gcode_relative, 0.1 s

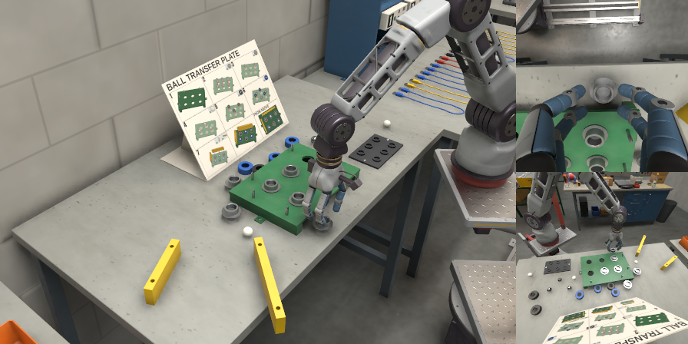R 785 266 58, 0 -1 -100, 60 80 -1, 47, tips 18 -31 147, 18 32 147, -18 31 147, -18 -31 147. Base. Camera 925 1269 892, 2 -81 -58, -100 -3 1

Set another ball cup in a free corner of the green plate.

G91 G1 X-0.3 Y-0.1 Z-0.5 A0.0 B0.0 C0.0 S46.8
